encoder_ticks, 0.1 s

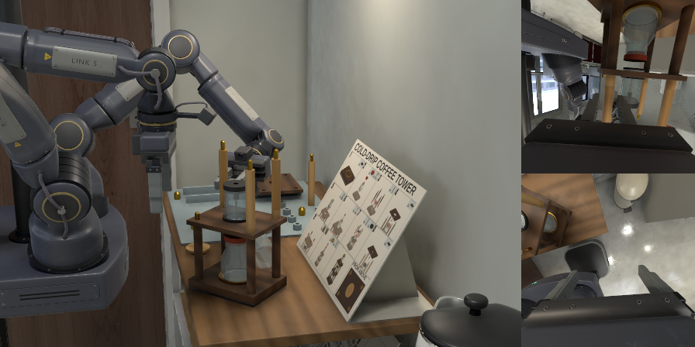R joints -2 -22 -10 119 -24 80 7, 241 -335 293, 0 0 -100, -20 -98 0, 110. L joints -1 54 4 87 46 87 45, 403 -26 207, -56 -81 -17, 82 -57 0, 31. Torso joints 506. Base. Camera 172 -1631 712, 18 94 -28, 98 -19 -1
2031,1797,1932,3407,1776,2961,2131,110,2031,2664,2090,3042,2569,3041,2560,31,506,0,0,2048

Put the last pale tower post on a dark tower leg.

2031,1797,1932,3407,1776,2961,2131,110,2046,2653,2073,2988,2531,3088,2576,31,506,0,0,2048
